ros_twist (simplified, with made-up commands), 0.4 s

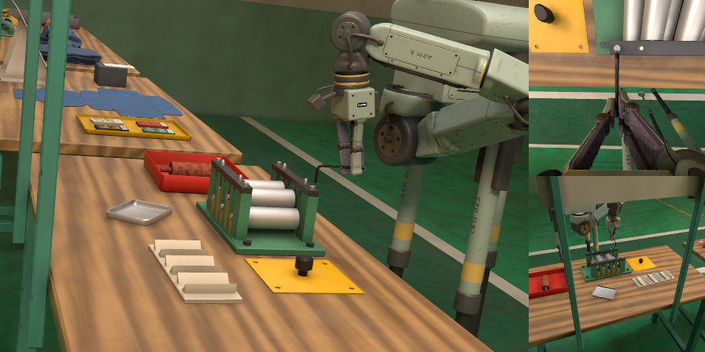R 434 160 161, -18 3 -98, -7 -100 -2, 3. Base. Camera 1220 1562 474, -39 -90 -22, -92 37 13

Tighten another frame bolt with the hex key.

twist: {linear: {x: 0.012, y: -0.001, z: -0.009}, angular: {x: 0.00, y: 0.00, z: 0.03}}
gripper: {position: 0.000}
cmd_vel: {linear: {x: 0.000, y: 0.000}, angular: {z: 0.000}}
